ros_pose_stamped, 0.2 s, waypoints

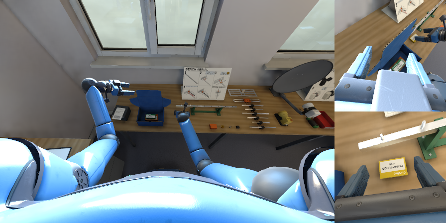R 621 -106 77, 69 -6 -72, -9 -100 0, 94. L 629 267 333, 47 -67 -57, -82 -57 0, 74. Base. Camera 100 2 874, 55 2 -83, 3 -100 0
right_pose: {position: {x: 0.6213, y: -0.1059, z: 0.0767}, orientation: {x: 0.926, y: -0.040, z: 0.375, w: 0.017}}
right_gripper: {position: 0.0940}
left_pose: {position: {x: 0.6286, y: 0.2673, z: 0.3331}, orientation: {x: 0.786, y: -0.410, z: 0.409, w: 0.214}}
left_gripper: {position: 0.0742}
base: {forward: 0.0000, left: 0.0000, turn_left: 0.000}

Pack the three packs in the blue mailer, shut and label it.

right_pose: {position: {x: 0.6355, y: -0.1075, z: 0.0473}, orientation: {x: 0.926, y: -0.041, z: 0.376, w: 0.016}}
left_pose: {position: {x: 0.6290, y: 0.2673, z: 0.3328}, orientation: {x: 0.786, y: -0.410, z: 0.409, w: 0.214}}
base: {forward: 0.0001, left: 0.0000, turn_left: -0.001}
